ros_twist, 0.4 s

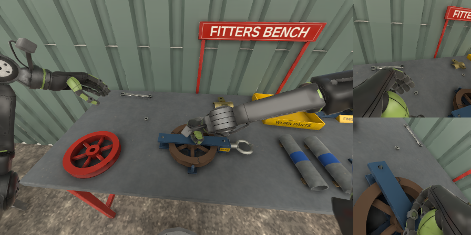R 446 -126 56, -1 0 -100, 96 27 -1, 5, tips 18 32 106, 18 61 107, 6 45 63, -10 43 56, -22 42 50. L 535 211 242, -13 -66 -74, -98 19 0, 58, tips 15 -10 124, 21 -83 125, 4 -83 125, -12 -84 122, -27 -86 109. Base. Head -7 42. Camera 106 -10 496, 74 -9 -67, -12 -99 0

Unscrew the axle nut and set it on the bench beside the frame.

right_twist: {linear: {x: 0.001, y: 0.001, z: 0.000}, angular: {x: 0.00, y: -0.01, z: 0.06}}
right_gripper: {position: 0.000}
right_thumb: {thumb_x: -0.001, thumb_y: -0.011, thumb_z: 0.007}
right_index: {index_x: -0.002, index_y: 0.011, index_z: 0.008}
right_middle: {middle_x: 0.000, middle_y: 0.000, middle_z: 0.000}
right_ring: {ring_x: 0.000, ring_y: 0.000, ring_z: 0.000}
right_little: {little_x: 0.000, little_y: 0.000, little_z: 0.000}
left_twist: {linear: {x: 0.000, y: 0.000, z: 0.000}, angular: {x: 0.00, y: 0.00, z: 0.00}}
left_gripper: {position: 0.058}
left_thumb: {thumb_x: 0.000, thumb_y: 0.000, thumb_z: 0.000}
left_index: {index_x: 0.000, index_y: 0.000, index_z: 0.000}
left_middle: {middle_x: 0.000, middle_y: 0.000, middle_z: 0.000}
left_ring: {ring_x: 0.000, ring_y: 0.000, ring_z: 0.000}
left_little: {little_x: 0.000, little_y: 0.000, little_z: 0.000}
cmd_vel: {linear: {x: 0.000, y: 0.000}, angular: {z: 0.000}}
head: {pan: 0.00, tilt: 0.00}
